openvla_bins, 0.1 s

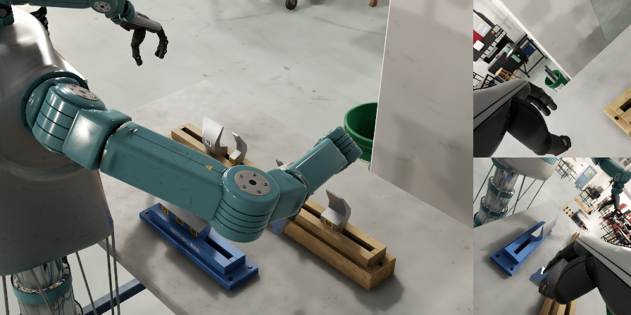R 101 110 1496, 1 82 57, -70 -41 59, 11, tips 15 32 124, 21 58 125, 4 58 125. L -227 -264 1922, 0 82 57, -75 38 -54, 50, tips 15 -14 124, 21 -79 125, 4 -79 125. Base. Camera 1111, -1 -82 -57

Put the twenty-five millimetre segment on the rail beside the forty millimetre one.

119 126 132 128 102 110 0 128 128 128 128 128 128 128 128 128 128 128 128 128 128 128 132 128 128 128 128 128 128 128 128 128 128 128 128
